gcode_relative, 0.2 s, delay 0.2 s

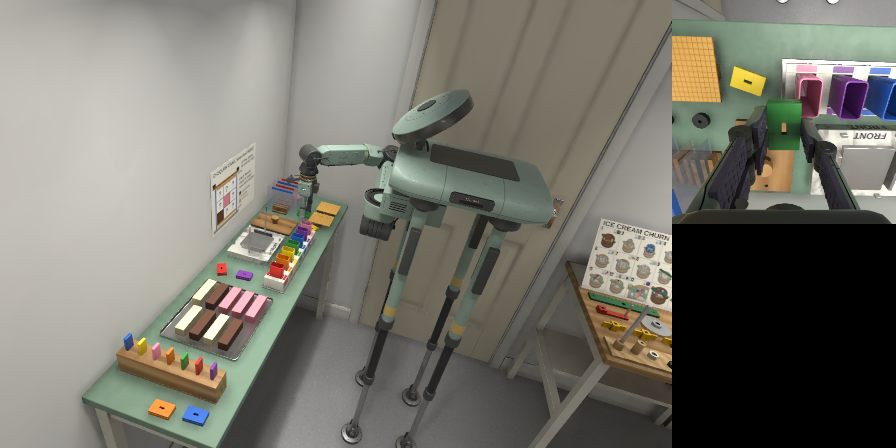R 535 -125 129, 0 -1 -100, -1 100 -1, 33. Base. Camera 173 1206 947, 14 -84 -53, -96 -25 14

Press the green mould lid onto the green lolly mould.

G91 G1 X-6.8 Y45.6 Z2.8 A0.0 B0.0 C-0.3 S0.0
